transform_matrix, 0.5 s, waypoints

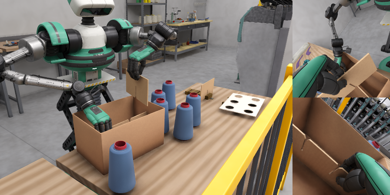R 450 -207 89, 7 4 -100, 99 13 8, 0, tips 15 40 123, 21 55 124, 4 53 125, -12 51 122, -27 52 109. L 444 -29 308, -5 -6 -100, 39 92 -8, 0, tips 15 -39 124, 21 -53 125, 4 -52 125, -12 -50 121, -27 -51 109. Base. Camera 1183 -674 597, -67 64 -37, 69 72 0
right matrix: -0.133 0.989 0.072 0.450 0.991 0.130 0.039 -0.207 0.029 0.076 -0.997 0.089; gripper: 0.000; thumb: 0.015 0.040 0.123; index: 0.021 0.055 0.124; middle: 0.004 0.053 0.125; ring: -0.012 0.051 0.122; little: -0.027 0.052 0.109
left matrix: -0.921 0.388 -0.046 0.444 0.390 0.919 -0.062 -0.029 0.018 -0.075 -0.997 0.308; gripper: 0.000; thumb: 0.015 -0.039 0.124; index: 0.021 -0.053 0.125; middle: 0.004 -0.052 0.125; ring: -0.012 -0.050 0.121; little: -0.027 -0.051 0.109
base: 0.000 0.000 0.000

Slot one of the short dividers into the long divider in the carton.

right matrix: -0.133 0.988 0.072 0.450 0.991 0.130 0.040 -0.207 0.030 0.077 -0.997 0.089; thumb: 0.016 0.054 0.118; index: 0.020 0.047 0.122; middle: 0.004 0.051 0.124; ring: -0.013 0.050 0.121
left matrix: -0.795 0.604 -0.055 0.457 0.607 0.792 -0.063 -0.076 0.006 -0.084 -0.996 0.296; thumb: 0.016 -0.053 0.119; index: 0.020 -0.044 0.121; middle: 0.005 -0.049 0.123; ring: -0.012 -0.048 0.120
